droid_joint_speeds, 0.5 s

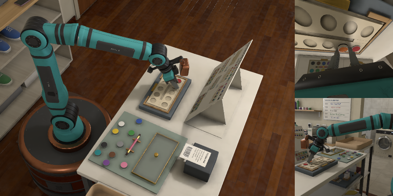R joints -48 -7 111 3 49 -6, 472 462 57, 27 35 -90, -79 61 0, 28. Camera 1304 -408 1328, -51 41 -76, 63 78 0

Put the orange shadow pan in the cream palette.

[0.01, -0.07, 0.12, 0.05, -0.27, -0.04, 0.81]
